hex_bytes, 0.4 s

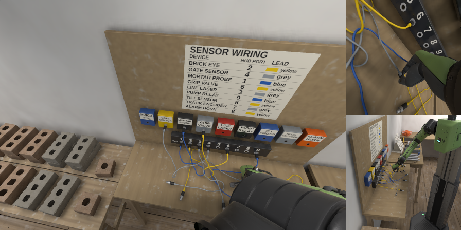R 365 802 313, 28 95 -16, 16 12 98, 2, tips 14 35 125, 16 60 127, 7 45 62, -10 43 56. Base. Head -34 46. Camera 1675, 0 72 70, 100 0 0

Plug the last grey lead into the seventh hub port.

80A80A800800800800FFF8008008008008008008008008008008008008048007FA800800
